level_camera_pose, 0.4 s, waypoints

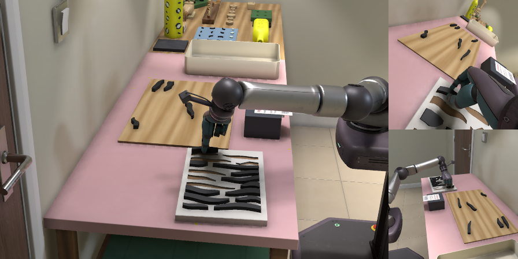R 44 730 1453, -17 99 0, 0 0 100, 4, tips 15 33 124, 16 59 126, 7 45 63, -10 43 56, -22 41 51. Base. Camera 774, 1 42 91, 100 -2 0
R511683613483599500500500600004t500500500i500500500m500500500r500500500l500500500 B500500500

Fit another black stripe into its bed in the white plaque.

R511686613483599500501500600000t501508498i501492498r500499500l501500500
